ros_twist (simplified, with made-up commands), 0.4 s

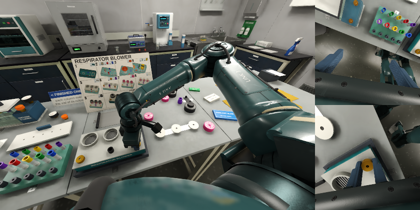R 338 -57 74, 0 0 -100, -90 44 0, 24. L 373 424 265, 0 0 -100, 0 -100 0, 110. Base. Head -26 41. Camera 105 -36 477, 68 -33 -66, -43 -90 0

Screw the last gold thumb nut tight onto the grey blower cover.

right_twist: {linear: {x: 0.001, y: 0.001, z: -0.001}, angular: {x: -0.01, y: 0.00, z: -1.97}}
right_gripper: {position: 0.016}
left_twist: {linear: {x: 0.000, y: 0.000, z: 0.000}, angular: {x: 0.00, y: 0.00, z: 0.00}}
left_gripper: {position: 0.110}
cmd_vel: {linear: {x: 0.000, y: 0.000}, angular: {z: 0.000}}
head: {pan: 0.00, tilt: 0.00}
